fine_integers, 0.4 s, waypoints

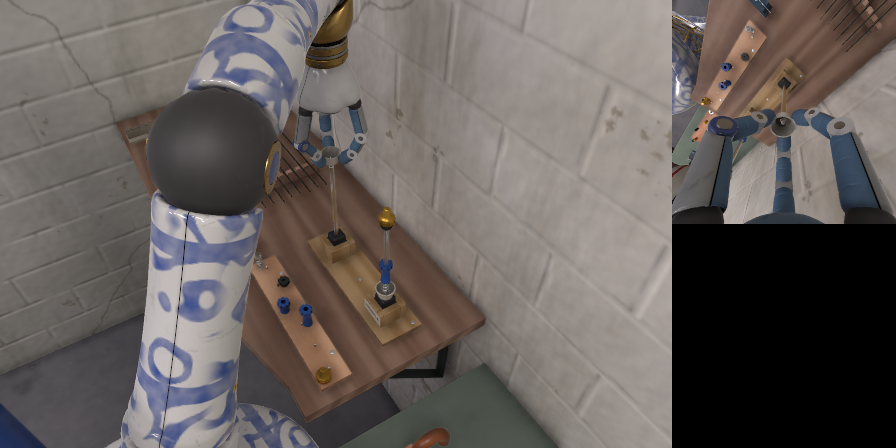R 455 262 220, -1 0 -100, 100 4 -1, 22, tips 0 -20 146, 16 10 146, -16 9 146. Camera 87 -256 699, 41 58 -70, 78 -62 -5
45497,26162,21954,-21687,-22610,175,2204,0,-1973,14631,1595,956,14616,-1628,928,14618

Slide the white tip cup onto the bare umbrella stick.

45498,26174,20614,-21837,-22539,200,754,0,-1342,14384,995,456,14416,-1002,468,14318
